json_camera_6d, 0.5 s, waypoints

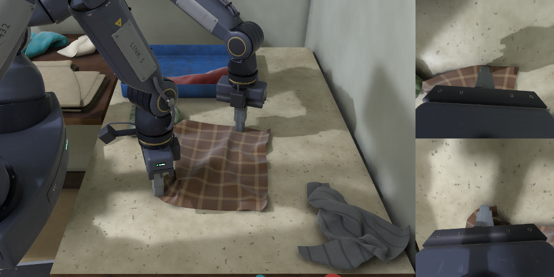R -101 103 874, -2 82 57, -27 -56 79, 0. L 80 -32 1059, 0 81 59, 95 19 -26, 0. Base. Camera 611, 0 -81 -59
{"right": {"position": [-0.101, 0.103, 0.874], "rotation": [-0.964, 0.135, -0.231, -0.266, -0.557, 0.786], "gripper": 0.000}, "left": {"position": [0.080, -0.032, 1.059], "rotation": [0.327, -0.555, 0.765, 0.945, 0.192, -0.264], "gripper": 0.000}, "base": [0.000, 0.000, 0.000]}

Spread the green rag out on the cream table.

{"right": {"position": [-0.103, 0.112, 0.866], "rotation": [-0.850, 0.281, -0.447, -0.527, -0.498, 0.689], "gripper": 0.004}, "left": {"position": [0.079, -0.030, 1.061], "rotation": [0.327, -0.556, 0.764, 0.945, 0.194, -0.263], "gripper": 0.003}, "base": [0.000, 0.000, -0.001]}
